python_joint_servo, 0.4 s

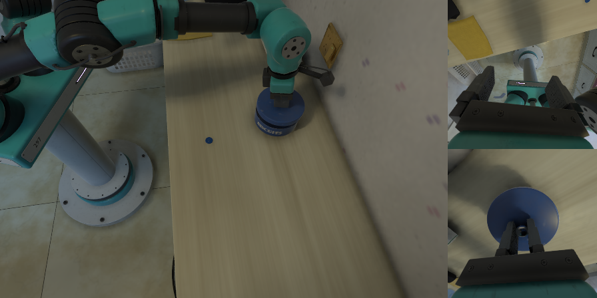R joints -23 75 34 -23 70 28, 845 36 91, 17 0 -99, 2 -100 0, 20. L joints -26 16 108 -20 66 31, 510 147 305, 0 0 -100, -9 -100 0, 94. Camera 779 -440 625, -9 48 -87, 98 20 1
right.servo_j([-0.401, 1.317, 0.599, -0.406, 1.230, 0.493])
right.gripper.move(0.020)
left.servo_j([-0.462, 0.285, 1.882, -0.342, 1.158, 0.541])
left.gripper.move(0.094)

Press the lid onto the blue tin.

right.servo_j([-0.397, 1.315, 0.643, -0.412, 1.189, 0.508])
right.gripper.move(0.000)
